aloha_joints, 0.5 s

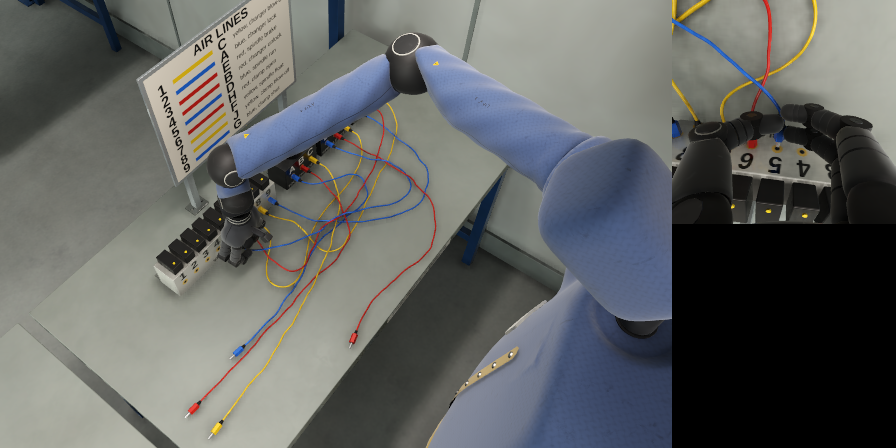R joints 81 20 -107 83 -69 -12 56, 827 -58 898, 10 -4 -99, -12 99 -5, 0, tips 0 -12 158, 15 5 159, -15 10 160. Torso joints 898. Base. Camera 125 410 2230, 36 -42 -83, -76 -65 0
[1.420, 0.355, -1.862, 1.450, -1.198, -0.211, 0.972, 0.00, 0.000, -0.012, 0.158, 0.015, 0.005, 0.159, -0.015, 0.010, 0.160, 0.898, 0.000, 0.000, 0.000]

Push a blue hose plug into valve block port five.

[1.416, 0.353, -1.864, 1.445, -1.190, -0.218, 0.964, 0.00, 0.000, -0.008, 0.156, 0.015, 0.002, 0.158, -0.015, 0.007, 0.158, 0.898, 0.000, 0.000, 0.000]
